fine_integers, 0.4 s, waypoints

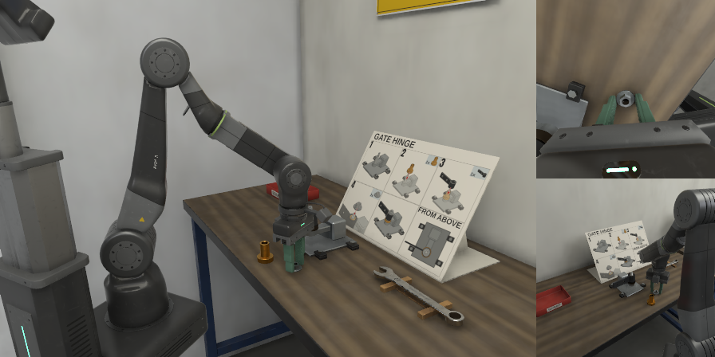R 261 -337 15, 0 0 -100, -99 10 0, 34. Base. Camera -560 -762 507, 82 49 -29, 50 -87 -5
26129,-33679,1531,21066,-23292,-80,3419,0,0,0

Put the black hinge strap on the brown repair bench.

26441,-33665,6679,20916,-23433,-73,3419,-19,-10,0
